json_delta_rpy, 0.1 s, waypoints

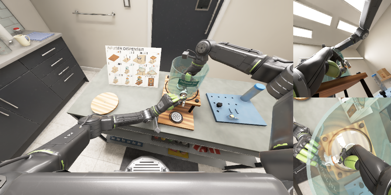R 479 -235 186, -68 -10 -73, 66 36 -66, 0, tips 37 81 89, 20 48 123, 6 43 74, -10 40 66, -21 39 60. L 418 -194 175, 31 -95 0, 2 0 -100, 5, tips 15 -34 124, 15 -63 125, 7 -46 62, -10 -43 56, -22 -42 51. Base. Head 0 52. Camera 100 -2 601, 62 0 -78, 0 -100 0

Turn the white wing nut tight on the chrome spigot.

{"right": {"position": {"x": -4.2, "y": 7.9, "z": 9.5}, "rotation": {"roll": 0.1, "pitch": -0.1, "yaw": -1.0}, "thumb": {"thumb_x": -1.0, "thumb_y": 2.2, "thumb_z": -1.9}, "index": {"index_x": 0.3, "index_y": -1.8, "index_z": -0.5}, "middle": {"middle_x": 0.2, "middle_y": 0.7, "middle_z": -0.8}, "ring": {"ring_x": 0.0, "ring_y": 0.0, "ring_z": -0.1}, "little": {"little_x": 0.1, "little_y": -0.1, "little_z": 0.0}}, "left": {"position": {"x": 0.2, "y": 0.0, "z": -0.8}, "rotation": {"roll": 0.1, "pitch": 0.2, "yaw": 0.0}, "grip": 0.00, "thumb": {"thumb_x": 5.6, "thumb_y": -34.8, "thumb_z": -17.9}, "index": {"index_x": 10.8, "index_y": 47.5, "index_z": -31.1}, "middle": {"middle_x": -0.1, "middle_y": -0.1, "middle_z": -0.8}, "ring": {"ring_x": -0.3, "ring_y": -0.2, "ring_z": -0.8}, "little": {"little_x": 0.7, "little_y": 0.1, "little_z": -0.5}}, "base": {"forward": -0.1, "left": 0.0, "turn_left": 0.0}, "head": {"pan": -0.1, "tilt": -0.9}}
